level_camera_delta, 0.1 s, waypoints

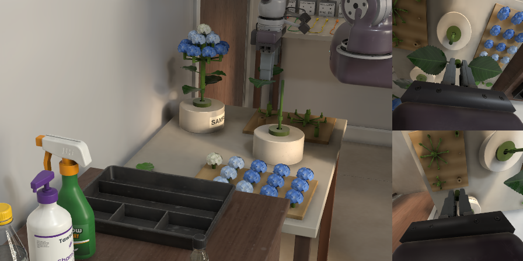R 240 497 1834, 1 100 0, -30 0 -95, 13. L 197 484 1637, -2 100 0, -30 -1 -95, 15. Base. Camera 1446, 1 37 93, 100 -2 0

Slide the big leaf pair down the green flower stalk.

R500501500501501501487 L530476515500500498485 B501500500
